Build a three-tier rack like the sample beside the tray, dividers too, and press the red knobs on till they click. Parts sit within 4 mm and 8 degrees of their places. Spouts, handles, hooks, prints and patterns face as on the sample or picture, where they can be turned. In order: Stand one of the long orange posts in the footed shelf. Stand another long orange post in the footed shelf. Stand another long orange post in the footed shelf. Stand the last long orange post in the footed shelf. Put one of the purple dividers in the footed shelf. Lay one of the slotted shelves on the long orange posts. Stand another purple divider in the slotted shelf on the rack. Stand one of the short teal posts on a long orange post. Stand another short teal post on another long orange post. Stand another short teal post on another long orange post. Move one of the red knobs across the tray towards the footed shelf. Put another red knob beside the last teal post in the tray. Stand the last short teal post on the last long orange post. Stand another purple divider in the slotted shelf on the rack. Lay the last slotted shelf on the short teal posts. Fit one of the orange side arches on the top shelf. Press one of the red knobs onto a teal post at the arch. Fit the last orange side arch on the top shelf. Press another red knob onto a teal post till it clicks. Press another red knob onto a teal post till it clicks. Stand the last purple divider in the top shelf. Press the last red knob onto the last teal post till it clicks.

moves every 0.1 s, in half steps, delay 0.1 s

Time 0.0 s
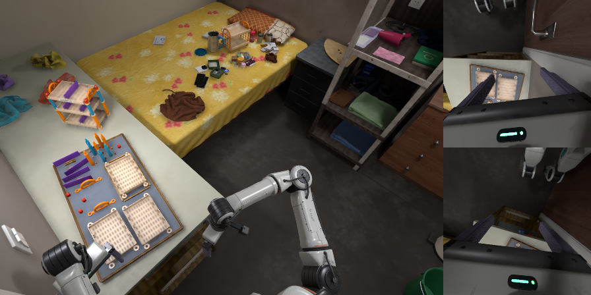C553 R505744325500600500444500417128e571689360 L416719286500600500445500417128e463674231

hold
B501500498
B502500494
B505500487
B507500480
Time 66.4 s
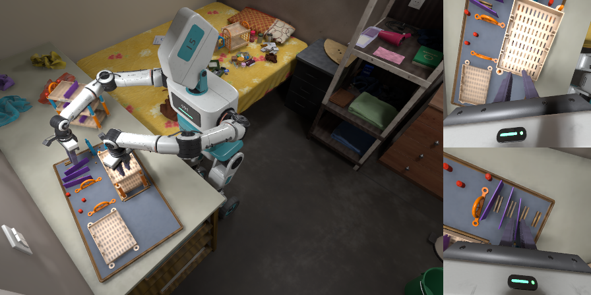C553 R314785434487598485423500564017e362707508 L395757403486599507542500591027e476677386

L502536416503466510500
L502536416503466510500
L504536415501464510500
L504536415501464512500
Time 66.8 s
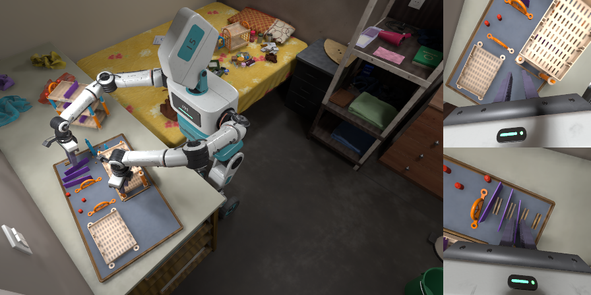C553 R313786434487598484423500564017e362709507 L396764385478597504516499599027e483681378

L504536413499466511500
L504534413499466511500
L502534414499464511500
L504536413497464511500
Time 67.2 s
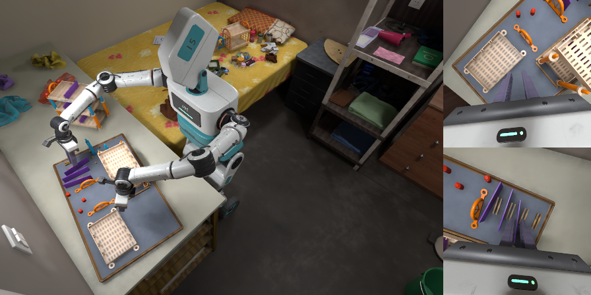C553 R313786434487598484423500564017e362709507 L397772366470595498490499599027e489686373

L505534419497468509500
L504520451498480507500e509518489
L501506483e505508494
Le502500499
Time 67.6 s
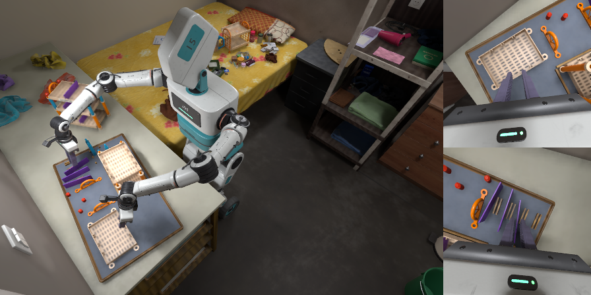C553 R313786434487598484423500564017e362708507 L397778352465593490471499596027e491690370

hold
hold
hold
R499518502
R499536504
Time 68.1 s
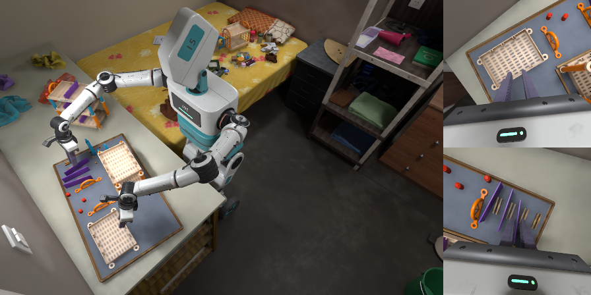C553 R313786434487598484423500564017e362709507 L397778352465593490471499596027e491690370

R499540504
R500528500
R500514500
hold
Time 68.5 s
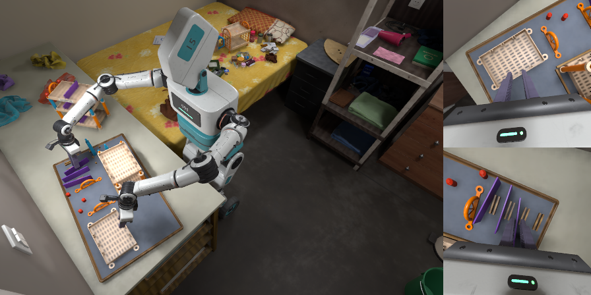C553 R313794434487598484423500564017e362712506 L397778352465593490471500596027e491690370

hold
hold
R500500500500500500484
hold
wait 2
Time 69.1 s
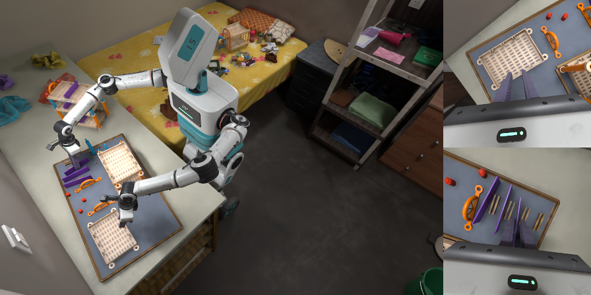C553 R313794434487598484423500564008e362712506 L397778352465593490471500596027e491690370

hold
hold
R500488500 L499502490500496500500
R500470500 L501506475499490502500
R500444500 L504510457497484505500
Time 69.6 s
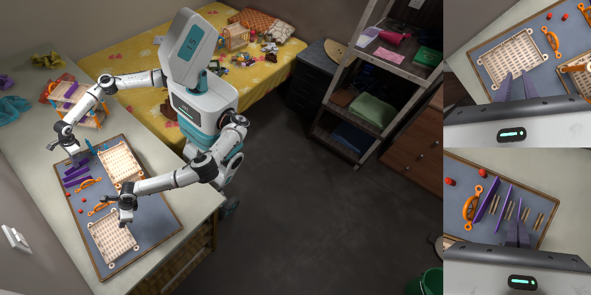C553 R313793434487598484423500564003e362712507 L397778351465593489470500595027e491691370

R498424501 L505514438498478507500
R496408499 L505518424496472507500e503536489
R496400499500502500500 L505522417496470507500
R514402498502504499500e507446502 L506526421496470507500
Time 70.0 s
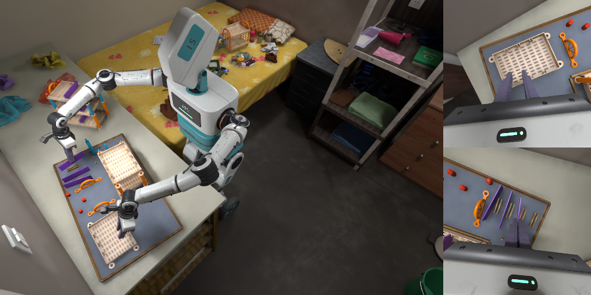C553 R312778434487598484423500564003e362705508 L398781339464591482455500589027e492695369

R544412500501508498500e505448515 L504528436493474506500
R573430501503510497500 L503528455493480506500e491526498
R590448503503510497500 L501524475497486503500e496526499
R600462500503510497500 L503518489499492502500e499516498
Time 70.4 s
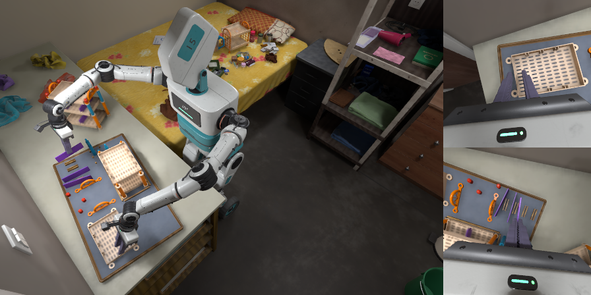C553 R321759434486598486427500568003e363694511 L399787325464589472439500579027e490702368

R604470501503510495500 Le499504498
R605476502503510495500 L500502500
R606478500501508496500
R608484499503508495500 L500500500
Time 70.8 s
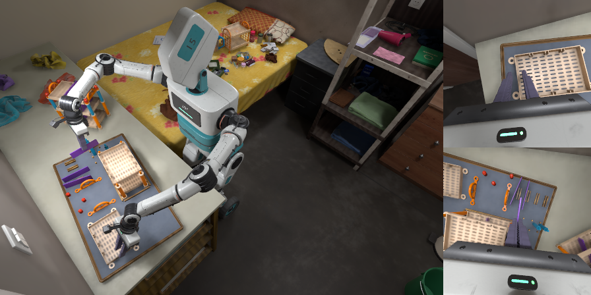C553 R343751434487598488432500574003e364689516 L399789324464588470436500577027e490704368

R608490499503510497500
R598504500503510497500
R580520502501508496500
R554530501501506496500
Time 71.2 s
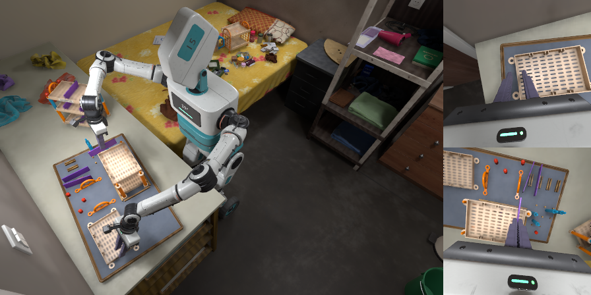C553 R365749434487599491438499578003e365685515 L399789324464588470436500577027e490704368

R529534500
R512526499
hold
hold
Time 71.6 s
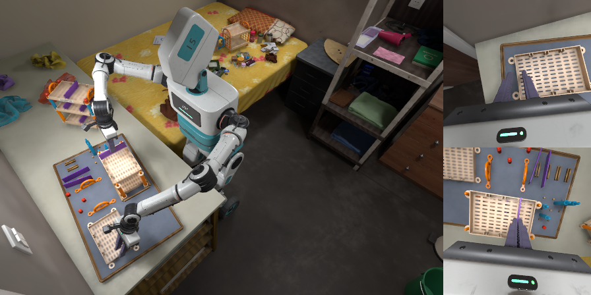C553 R373755434489599492440500580003e364687514 L399789324464588470436500577027e490704368

R498500501500502500500
hold
hold
hold
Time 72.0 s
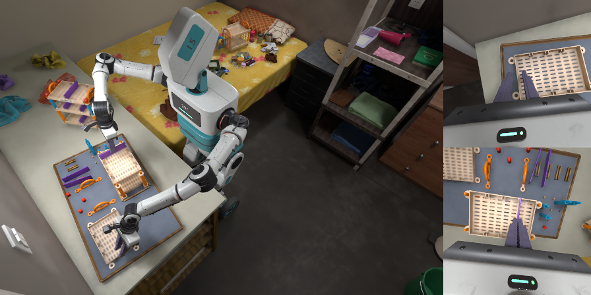C553 R373756434489599492440500580003e364687514 L399789324464588470436500577027e490704368

R500502500
R500506500
R500510500
R500512500
R498510499
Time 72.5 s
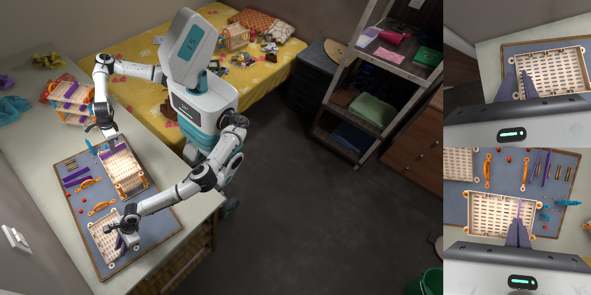C553 R373757434489599492440500580003e364687513 L399789324464588470436500577027e490704368

R495506497
R494504495
R498506499499502502500
R500508500497502505500e500494508
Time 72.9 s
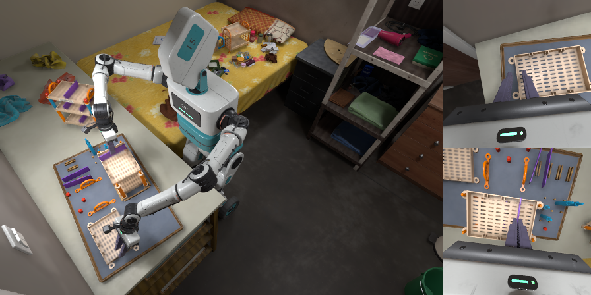C553 R372759434489599492441500580003e364688513 L399789324464588470436500577027e490704368

R501508502494500508500
R502508501494500508500
R502510501
R502512501
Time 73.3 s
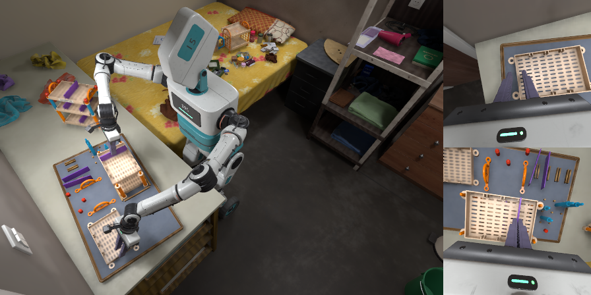C553 R373761434483598488441500581003e364687514 L399789324464588470436500577027e490704368

R501512502500500500500
R501510502
hold
R500502500
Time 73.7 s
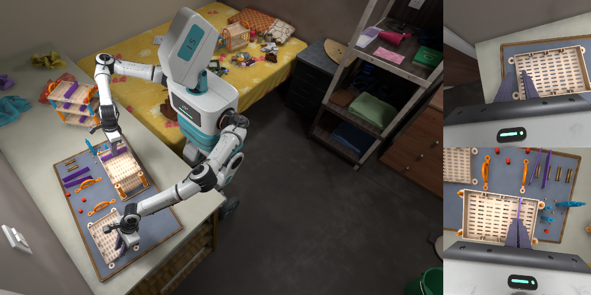C553 R373763434483598488441500581003e364688515 L399789324464588470436500577027e490704368

hold
hold
R500502500500500500520
hold
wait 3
